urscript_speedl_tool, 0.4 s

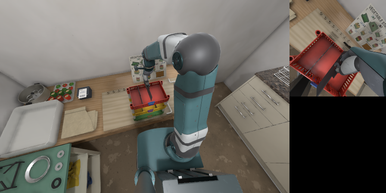R 21 569 442, 16 76 -63, -18 65 74, 0, tips 20 56 114, 20 42 64, 5 43 112. Base. Head -4 58. Camera 935, 0 84 54, 100 0 0

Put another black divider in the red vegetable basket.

speedl(in_tool([0.000, 0.006, 0.011, 0.01, 0.01, 0.01]), a=5)
rq_move(255)
set_thumb([0.000, 0.000, 0.000])
set_index([0.000, 0.000, 0.000])
set_middle([0.000, 0.000, 0.000])
set_base([0.000, 0.000, 0.000])
set_head([0.00, 0.00])
